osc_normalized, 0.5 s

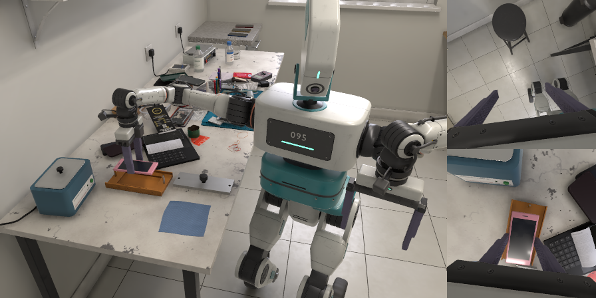R 275 -551 89, 1 0 -100, -95 -31 0, 71. L 350 267 210, 0 0 -100, 0 -100 0, 128. Base. Camera 1065 264 854, -73 -41 -54, -49 87 -1

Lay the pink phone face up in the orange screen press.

[-0.031, -0.001, -0.091, 0.004, 0.005, -0.070, 0.12, 0.000, 0.000, 0.000, 0.000, 0.000, 0.000, -1.00, 0.000, 0.000, 0.000]
